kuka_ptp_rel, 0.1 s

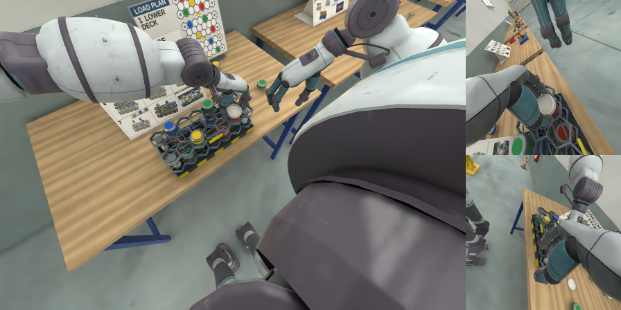R joints -22 49 52 138 98 -92 -38, 300 -416 244, 0 -1 -100, 49 87 -1, 56, tips 21 20 153, 34 96 155, 9 96 155. L joints 106 6 -108 106 79 -36 16, 444 -308 162, -1 0 -100, 0 100 0, 55, tips 22 -19 153, 34 -95 155, 9 -95 155. Torso joints 544. Base. Head -38 64. Camera 109 -38 651, 34 -27 -90, -62 -79 0

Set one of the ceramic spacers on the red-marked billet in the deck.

R: GRIP(56.4)
L: GRIP(65.8)
L: SET_thumb({thumb_x 0.0, thumb_y 3.2, thumb_z 0.0})
L: SET_index({index_x 0.0, index_y -4.3, index_z 0.0})
L: SET_middle({middle_x 0.0, middle_y -4.3, middle_z 0.0})
